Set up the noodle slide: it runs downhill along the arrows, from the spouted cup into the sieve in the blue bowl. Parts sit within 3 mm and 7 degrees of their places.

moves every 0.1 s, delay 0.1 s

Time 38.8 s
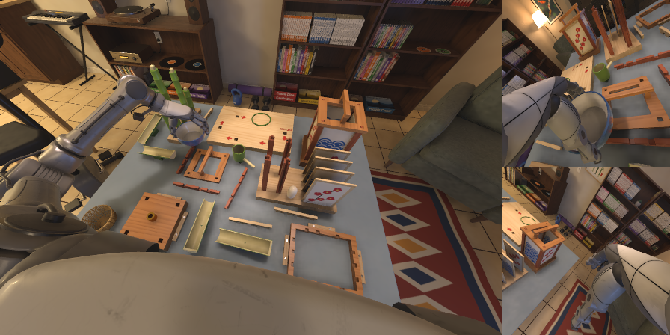C555 R635545315500600500503500600104t509490633i525612635m506613635r489613631e661540218 L445622380505600500403505476104t509512631i525383631m506385635r488387631e378589301 E512555

L546500526501492500500t496488502r502506501
L546500527502492500500t496488502
L546501527502492500500t495488502
L545500527501492499500t495488502
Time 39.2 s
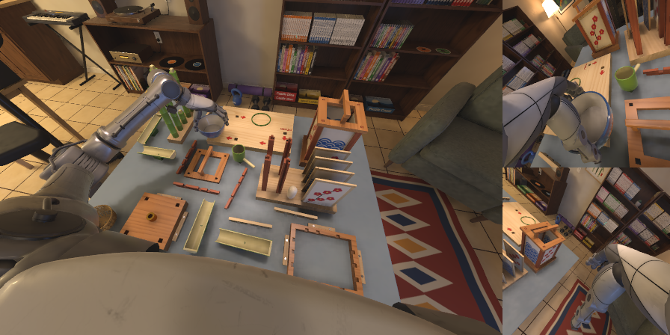C555 R635545315500600500503500600104t509490633i525612635m506613635r489613631e661540218 L463622390505600501406505465104t509512631i525383631m507385635r489387631e391594314 E512555

L545500527501492499500t495488502
L545500526502492500500t495487502m500507501
L546500526502491500500t496487502
L546500526501491500500t495487502
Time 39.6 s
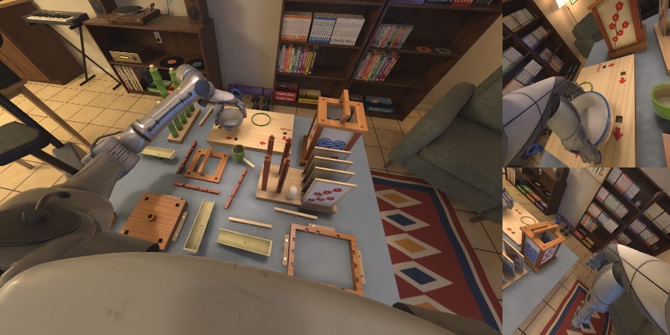C555 R635546315500600500503500600104t509490633i525612635m506613635r489613631e661540218 L485623404505600502412505453104t509512631i525383631m507385634r489387631e408596326 E512555

L546501527501492500500t495488501r501507502
L545501527502492500500t495488501m500508501
L543502526502492500500t495489501
L540505523502493500500t495490501m500509501r501506502
